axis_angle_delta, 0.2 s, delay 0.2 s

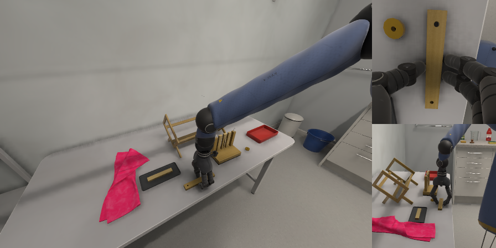R 533 57 21, 0 1 -100, -74 -67 0, 28, tips 0 -25 174, 15 26 177, -15 25 177. Base. Camera 142 22 597, 81 23 -54, 27 -96 0

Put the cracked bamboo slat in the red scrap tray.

position: 0.2 -0.1 4.4; rotation: 0.45 -0.89 0.00 3.3; gripper: 3.6; thumb: 0.0 -0.4 0.3; index: 0.0 0.2 0.2; middle: 0.0 0.2 0.2
base: 0.0 0.0 0.0
